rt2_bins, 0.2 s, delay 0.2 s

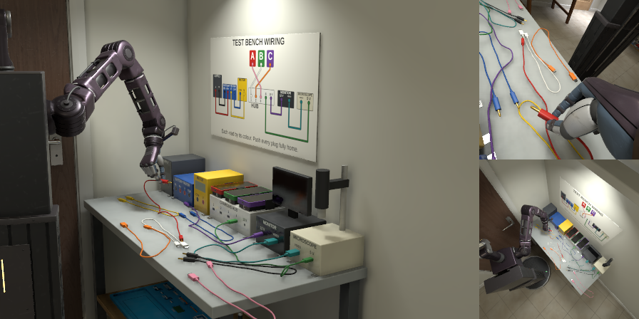R 255 -442 109, -5 -35 -94, -74 64 -20, 1, tips 14 29 105, 13 47 105, 5 38 53, -8 36 47, -18 35 43. Base. Camera -1546 -235 523, 95 -25 -19, -26 -97 0

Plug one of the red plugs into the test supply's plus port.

0 154 136 128 125 122 157 255 127 122 131 127 134 131 128 128 128 128 128 128 128 128 128 128 128 128
